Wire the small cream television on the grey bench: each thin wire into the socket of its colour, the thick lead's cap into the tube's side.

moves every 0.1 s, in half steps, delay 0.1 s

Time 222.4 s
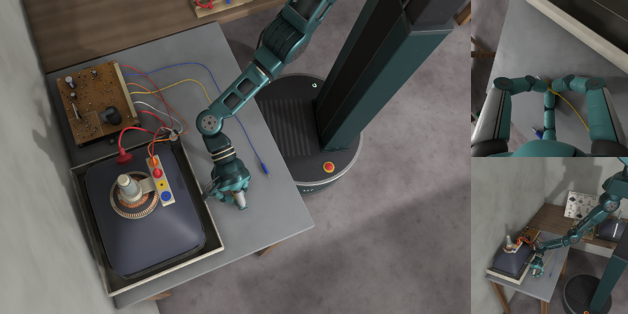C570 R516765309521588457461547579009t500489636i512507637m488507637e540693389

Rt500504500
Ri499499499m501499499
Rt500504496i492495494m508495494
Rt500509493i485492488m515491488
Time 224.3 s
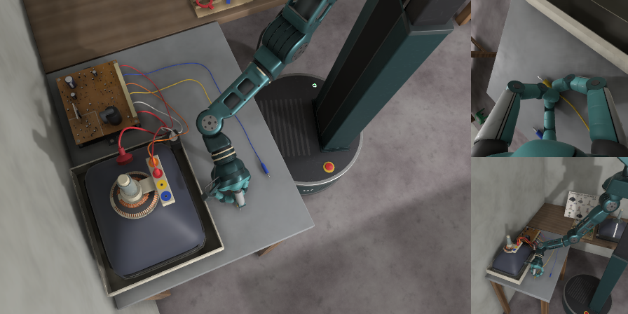C570 R516765309521588457461547579010t500513622i512507636m488507637e540693389

Rt500511490
Rt500511489i491495493m509495493
hold
hold
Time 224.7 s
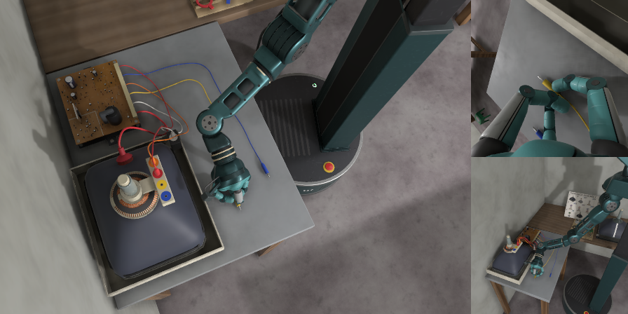C570 R516765309521588457461547579019t500526610i512507636m488507637e540693389

hold
R500506500505500503500
R500508500509500504500
R500512502512500505500
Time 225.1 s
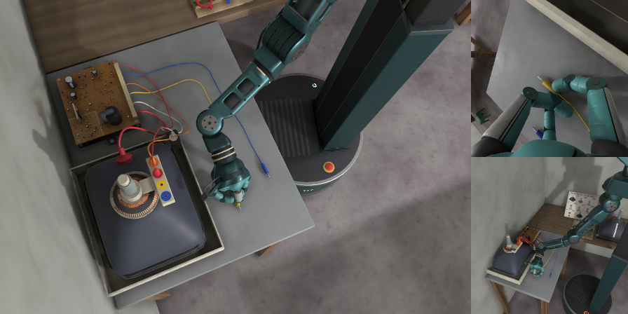C570 R516765309520589459461545580020t500528608i512507636m488507636e540693388

R500512502509500504500
R500508500505500503500
hold
hold
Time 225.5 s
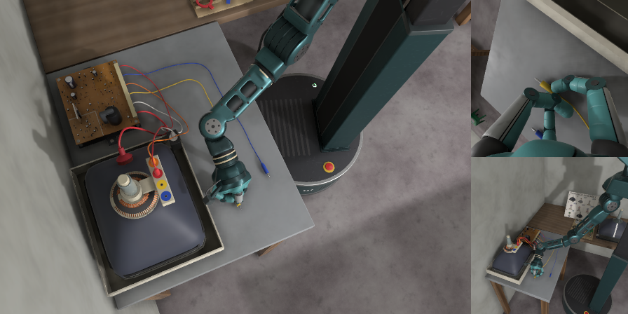C570 R515766309517592464460540582018t500528608i511506635m489506635e541693387

hold
R502488500
R504468501500498502500
R507446496503494505500
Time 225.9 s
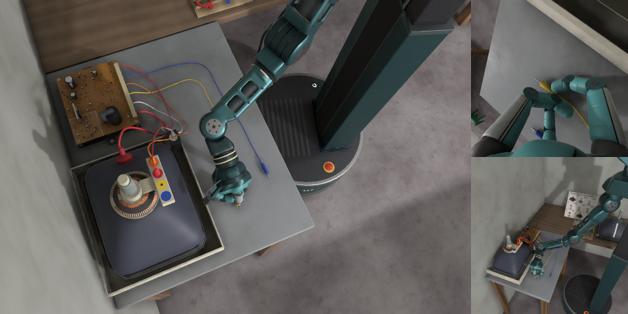C570 R516763309517592464459540582018t500528608i511506635m489506635e542695389

R504434493507488513500
R493436487513484519500
R480446480517482525500
R471456474517482527500
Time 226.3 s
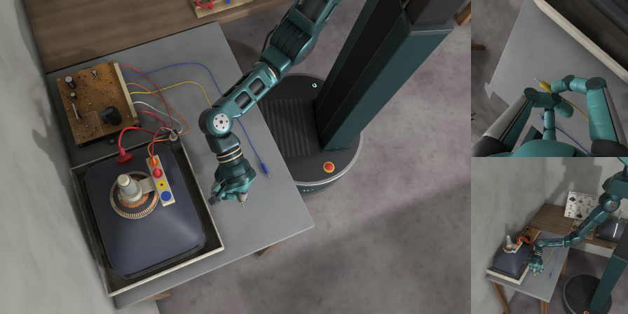C570 R515752308510595472449529581018t500528608i511506635m489506635e543694386

R469460475518482529500
R467460477518482529500
R470456479518482529500
R470454481518482530500
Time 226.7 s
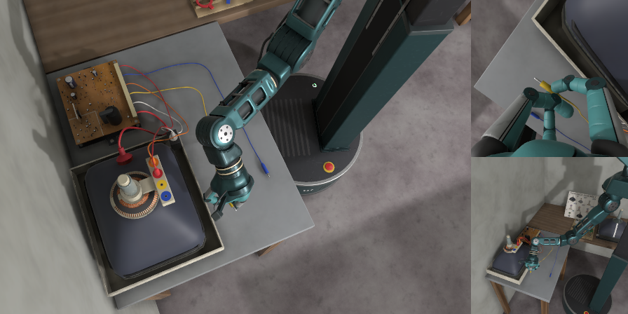C570 R508744303493598484435508575018t500528608i511506635m489506635e540687377

R473452482518484530500
R475450484518484530500
R478446485520486530500
R478444487520486530500
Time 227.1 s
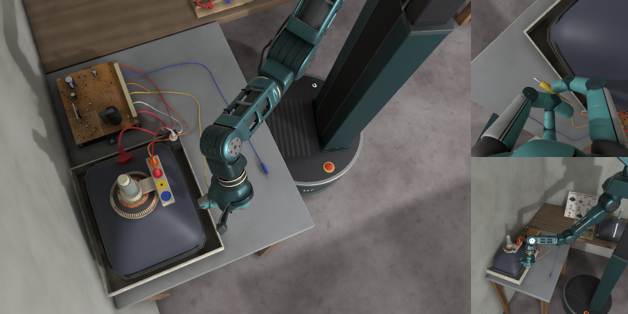C570 R501732300471595496427480565018t500528608i511506635m489506635e540681369

R479444489518486530500
R479444491518484530500
R480442493520484530500
R476442494520486528500
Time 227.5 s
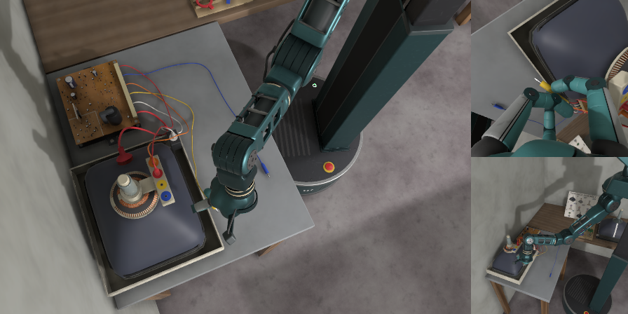C570 R497722298453588503427459555018t500528608i511506635m489506635e542676362

R476442496520486528500
R473444499520484530500
R471446499520484530500
R466450503520486530500
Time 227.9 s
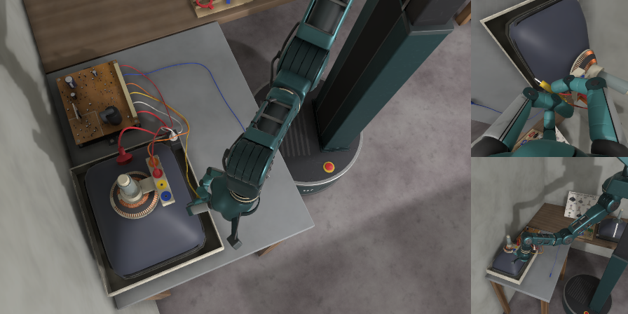C570 R491710297435576508433438540018t500528608i511506635m489506635e544671357

R463454507520486530500
R460460512518486530500
R456464515518486530500
R455468518518486530500
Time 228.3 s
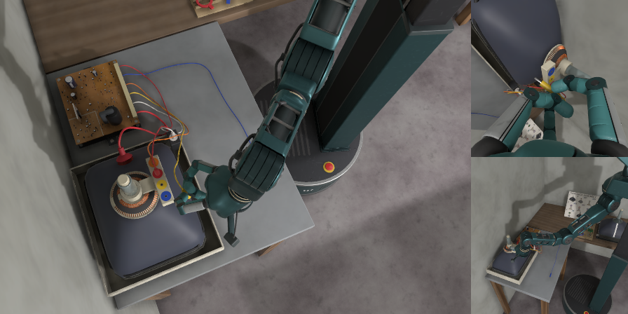C570 R483700299420559510445420524018t500528608i511506635m489506635e545670356

R455470520518486530500
R460480521518488529500
R468492519517490525500
R477510514513494517500
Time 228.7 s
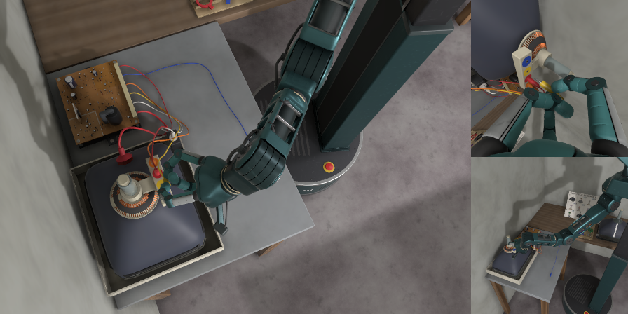C570 R473694303408538508462408507018t500528608i511506635m489506635e545673358

R486522510507496511500
R493520504
hold
R500500500500500500500
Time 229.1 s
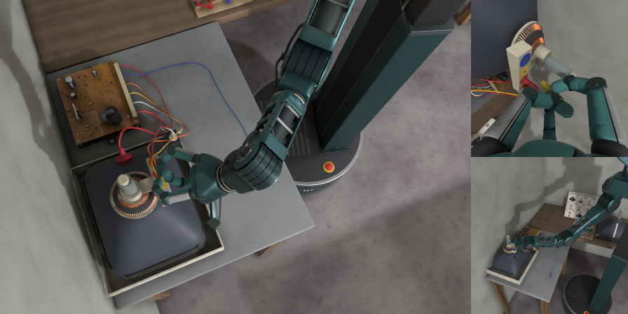C570 R471697304406533507467406503018t500528608i511506635m489506635e546675360

hold
hold
hold
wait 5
R500510502
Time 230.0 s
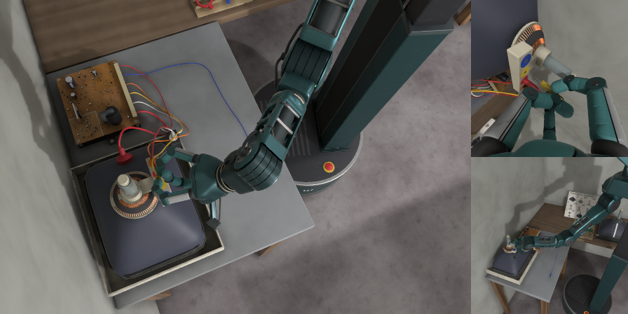C570 R471697304406533507467406503018t500528608i511506635m489506635e546675360

R502520501
R502524501499502502500
R500520500
R500516500500500500500
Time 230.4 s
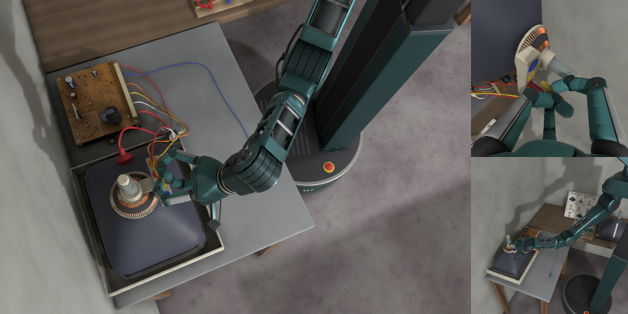C570 R471701305406532508468405504018t500528608i511506635m489506635e546676360

R500512500
R500508500
hold
hold
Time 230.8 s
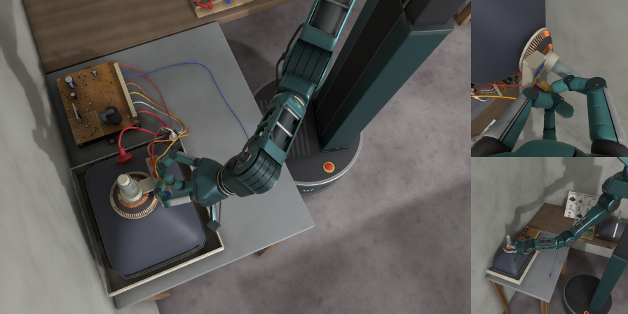C570 R471703305406533508468405504018t500528608i511506635m489506635e546676360

hold
Rt500486518i498499499m502499499
Rt500478526i488493491m512493491
Rt500487518i478487479m522487479
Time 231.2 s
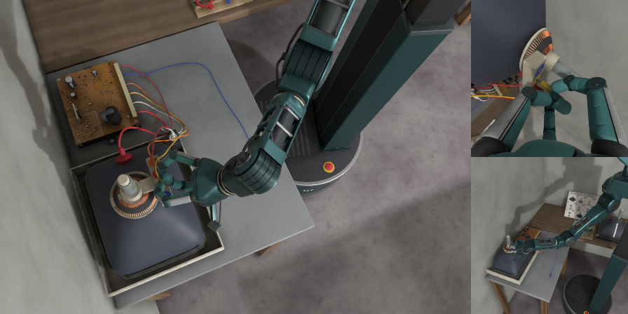C570 R471703305406533508467406504011t500517623i511506635m489506635e546676360

Rt500503497i472484467m528484467
Rt500507492i472484465m529484465
Rt500505495m528484466
Rt500501499i472484467m528484467
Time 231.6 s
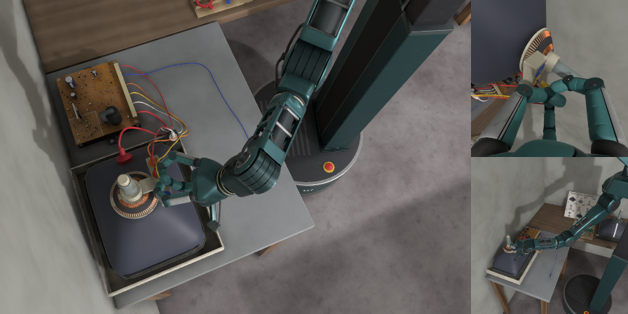C570 R471703305406533508467406504011t500520619i509505635m490506635e546676360

R502502500t500499503
R500504500t500499502
R500510500
R500514500t500500499
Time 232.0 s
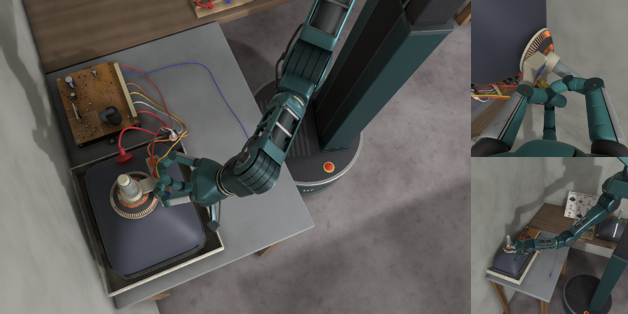C570 R471704305406533508468405504011t500520621i509505635m490506635e546676360

R502516500
R502522501t500499500
R502526501
R504524499t500500501
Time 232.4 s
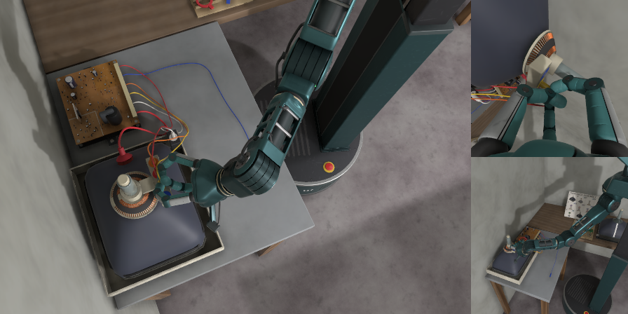C570 R470705305405532508469405505011t500519620i509505634m490506634e546676361

R504526499m528484468
R504530501
R504530501
hold
hold
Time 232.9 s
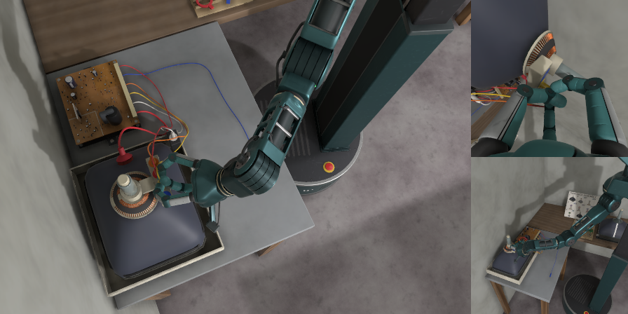C570 R470706305405532507469405505011t500520621i509505634m490506634e546676361

R502516500501500498500
R500504500500500500500
R498500500
Ri472484468
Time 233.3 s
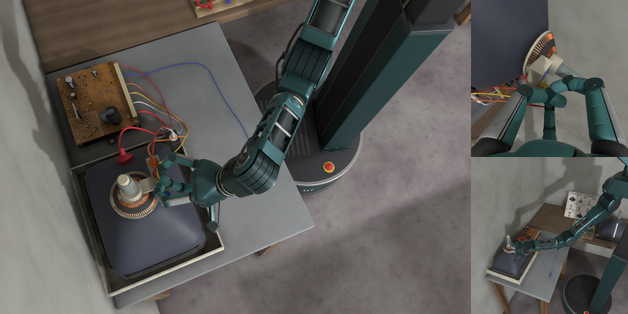C570 R470706305406532507468405505011t500520621i509505634m490506634e546677361

hold
hold
R504502499t500497502i474485472m526485472
R508500498t500484509i485491486m515491486
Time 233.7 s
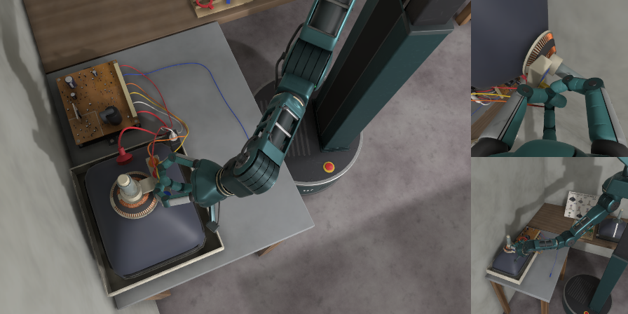C570 R470706305405532507469405505010t500518621i509505635m490506635e546677361

R516500498t500471514i500500499m500500499
R524498498t500469514i507504501m494503501
R532496498t500471513i507504501m494504501
R536496497t500475509i506503500
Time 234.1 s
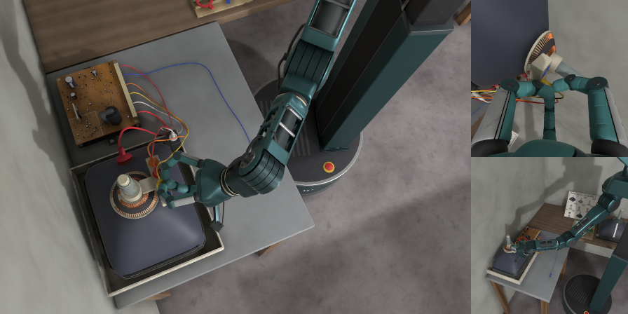C570 R476705304405532507468405505017t500484636i515509636m485509636e549678361

R542492495498502499500t500492502i502501501m498501501
R549494500494504493500t500500499
R549504506490506486500t500504499
R542518512486510479500
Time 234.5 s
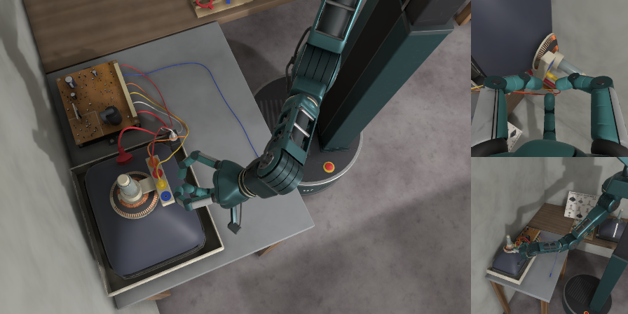C570 R484705304407537508464407509021t500481636i517510637m484509637e553681362

R535528514481512474500
R527534516480512470500
R523536517479512468500
R520536515479512468500
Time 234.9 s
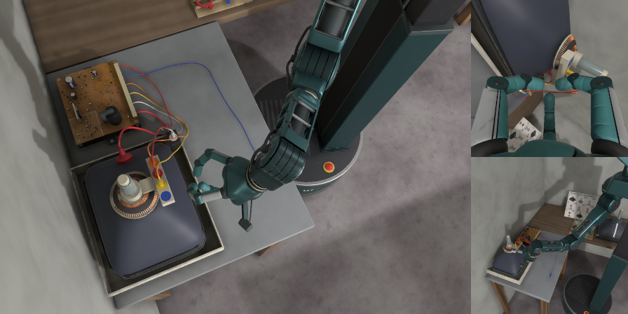C570 R491712307418556509447419525020t500482637i516509637m484509637e552684366

R523538517480512470500
R525538518480512470500
R528540520480514470500
R528540522480514470500
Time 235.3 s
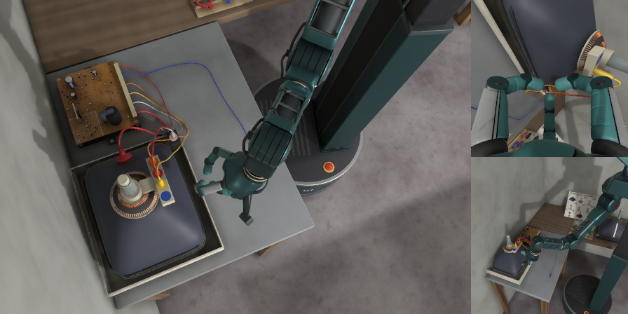C570 R496720311433574507435436541020t500482637i516509637m484509637e550687371

R531542523480514470500
R533542523480514470500
R533542525482514470500
R531540525482514470500
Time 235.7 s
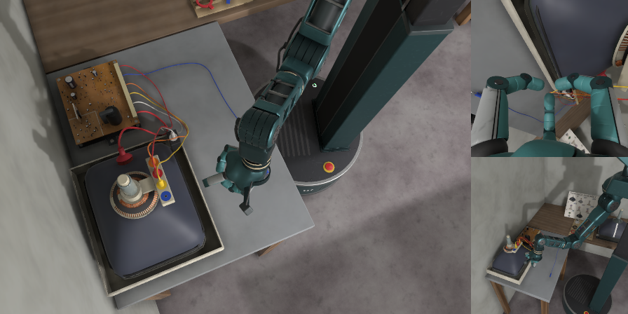C570 R504729316450587501428458556020t500482637i516509637m484509637e550693379

R531540525480512470500
R531538525480512470500
R534536527479514468500
R534534527479514468500
